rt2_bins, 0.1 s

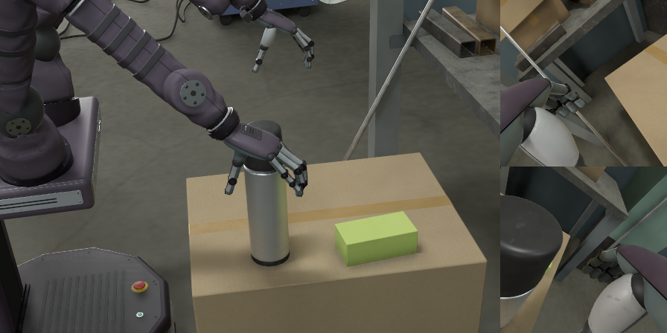R 535 -431 846, 5 1 -100, 98 -18 5, 114, tips 15 -24 137, 21 109 141, 4 109 141, -13 110 136, -28 111 118. L 664 98 866, 0 0 -100, -100 0 0, 114, tips 15 24 137, 21 -109 141, 4 -109 140, -13 -110 136, -28 -111 118. Camera 397 -1625 1600, 8 86 -51, 99 -14 -7

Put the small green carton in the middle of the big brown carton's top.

0 137 123 130 127 125 119 0 128 128 128 128 128 128 128 128 128 128 128 128 128 128 128 126 135 131 128 128 128 0 128 128 128 128 128 128 128 128 128 128 128 128 128 128 128
